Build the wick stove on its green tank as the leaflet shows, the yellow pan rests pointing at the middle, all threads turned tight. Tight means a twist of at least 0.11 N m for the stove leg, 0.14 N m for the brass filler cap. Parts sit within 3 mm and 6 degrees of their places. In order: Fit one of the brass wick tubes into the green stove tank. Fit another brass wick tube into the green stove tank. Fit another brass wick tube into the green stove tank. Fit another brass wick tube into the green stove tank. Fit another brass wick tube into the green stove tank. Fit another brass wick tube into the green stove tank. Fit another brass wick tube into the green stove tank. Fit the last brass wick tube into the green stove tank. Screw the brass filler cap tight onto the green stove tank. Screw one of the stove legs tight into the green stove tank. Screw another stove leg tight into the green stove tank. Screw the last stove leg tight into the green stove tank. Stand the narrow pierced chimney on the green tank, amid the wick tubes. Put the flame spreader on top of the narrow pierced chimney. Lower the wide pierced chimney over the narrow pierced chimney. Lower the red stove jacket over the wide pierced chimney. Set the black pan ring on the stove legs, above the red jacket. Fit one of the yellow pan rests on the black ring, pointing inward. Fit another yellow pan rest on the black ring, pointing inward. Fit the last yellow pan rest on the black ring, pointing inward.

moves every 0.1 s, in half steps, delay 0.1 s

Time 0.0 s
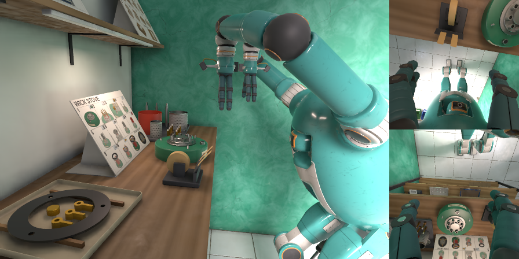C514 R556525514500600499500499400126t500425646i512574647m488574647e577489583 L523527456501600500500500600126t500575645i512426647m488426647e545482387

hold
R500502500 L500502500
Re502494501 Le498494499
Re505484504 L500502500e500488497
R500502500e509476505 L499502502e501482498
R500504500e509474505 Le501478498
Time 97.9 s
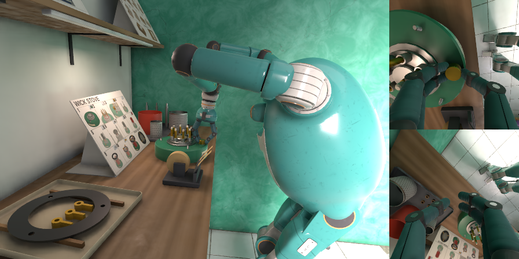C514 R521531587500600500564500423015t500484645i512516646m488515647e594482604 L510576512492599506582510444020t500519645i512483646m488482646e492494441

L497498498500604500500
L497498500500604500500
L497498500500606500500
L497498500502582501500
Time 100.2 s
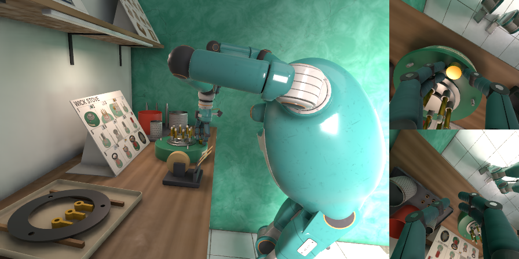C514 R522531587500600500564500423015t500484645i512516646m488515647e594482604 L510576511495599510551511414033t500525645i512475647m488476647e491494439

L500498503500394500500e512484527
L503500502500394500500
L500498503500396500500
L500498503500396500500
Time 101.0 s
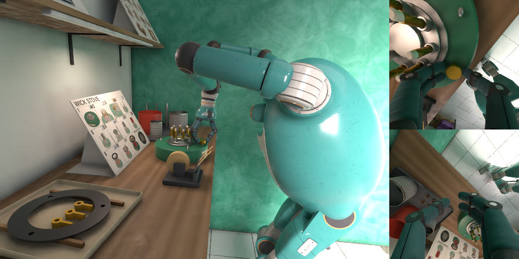C514 R521531587500600500564500423015t500484645i512516646m488515647e594482604 L510576512491599493584511553033t500525645i512475647m488476647e495492449

L498500503500394500500e507494511
L499502502500396500500
L497502500500404500500
L497502500500440500500
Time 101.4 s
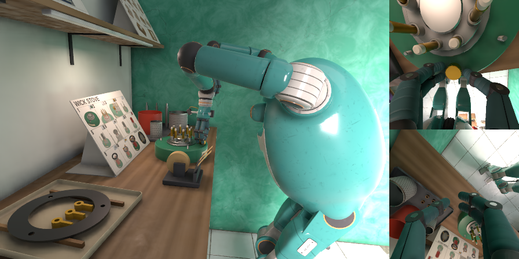C514 R522531587500600500564500423015t500484645i512516646m488515647e594482604 L510576512499599489521512597033t500525645i512475647m488476647e496491451

L497500500500478500500
hold
Lt500496500i500505499m500504500
Li500506499m500505500
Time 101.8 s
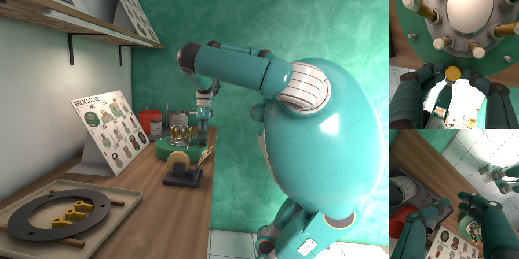C514 R521531587500600500564500423015t500484645i512516646m488515647e594482604 L510576512501599488503512599033t500525645i512475647m488476647e496491451

Lt500496500i500506500m500505500
Lt500496500i500505500m500505500
Lt500501500i500505500m500505500
Lt500496499i500503499m500503499
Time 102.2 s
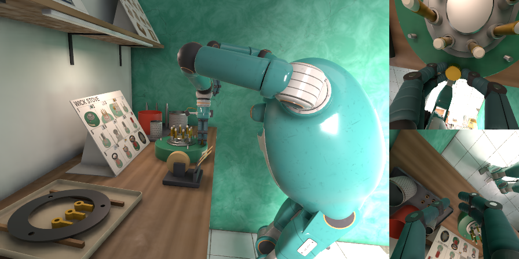C514 R521531587500600500564500423015t500484645i512516646m488515647e594482604 L510576512501599488504512599024t500522645i512481647m488481647e496491451

Lt500486495i500510496m500510496
L502500501t500477490i500516493m500516493
L502500501500508500500t500476489i500517493m500518493
L503500500502544501500t500476489i500518493m500518493
L503498500502584501500t500477490
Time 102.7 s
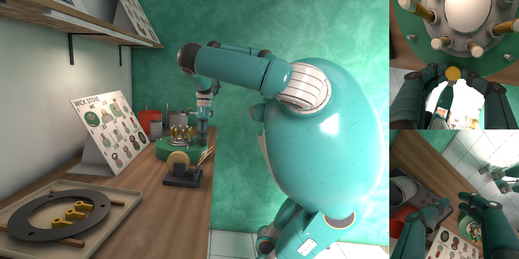C514 R521531587500600500564500423015t500484645i512516646m488515647e594482604 L510576512499599489518511598020t500519644i512482646m488482646e496491451

L503498500500602500500
L503498500500604500500e496498492
L502498497500604500500
L502498497500604500500
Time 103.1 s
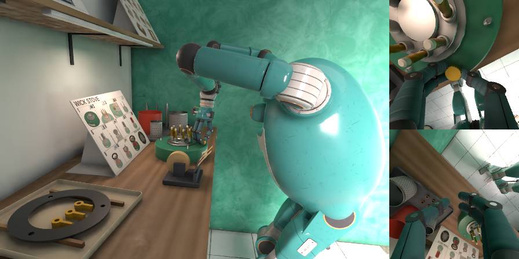C514 R521531587500600500564500423015t500484645i512516646m488515647e594482604 L510576512492599493576511564020t500519644i512482646m488482646e496492450

L501498498500604500500
L500498497500606500500e492498481
L500498497500606500500
L500498497500604500500
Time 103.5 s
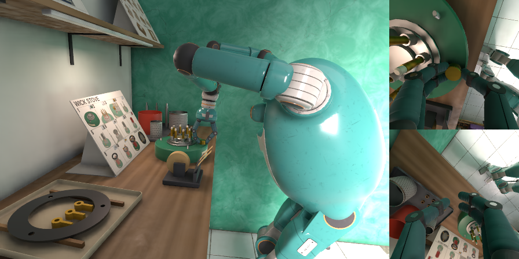C514 R521531587500600500564500423015t500484645i512516646m488515647e594483604 L510576512490599502598510480020t500519645i512483646m488482646e493492445

L498498499500604500500
L497498498502604501500
L497498498502606501500e491506475
L496498499500606500500
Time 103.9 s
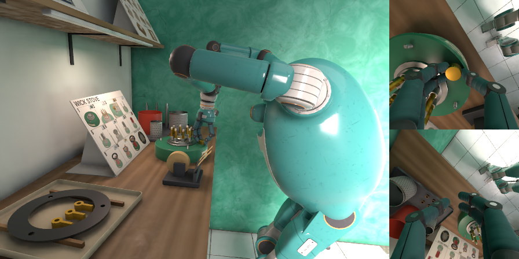C514 R522531587500600500564500423015t500484645i512516646m488515647e594482604 L510576511495599510554511416020t500519645i512483646m488482646e491495439

L497498500499604502500
L497498500500598500500
L497498500500562500500
hold
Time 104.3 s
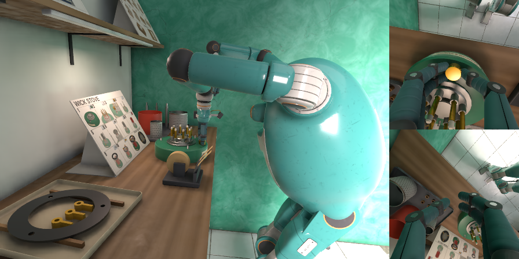C514 R521531587500600500564500423015t500484645i512516646m488515647e594482604 L510576511502599511494511401020t500519645i512483646m488482646e490497436

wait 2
Lt500483493i500514495m500514495
Lt500494498i500505499m500505499
Lt500501500i500499500m500499500
Lt500502500i500498500m500498500
Lt500503500i500497500m500497500
Li500497500m500497500
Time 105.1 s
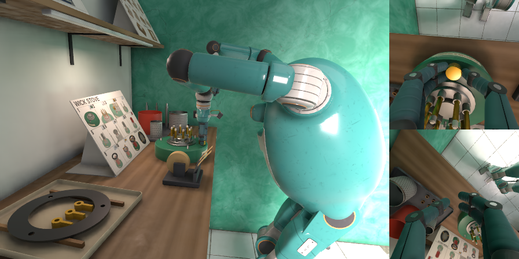C514 R521531587500600500564500423015t500484645i512516646m488515647e594482604 L510576511502599511491511401026t500523645i512480647m488480647e489498436

Lt500502500
Lt500501500i500497500m500497500
hold
Lt500501500m500498500
L500500500500494500500i500499500
L503500500500456500500
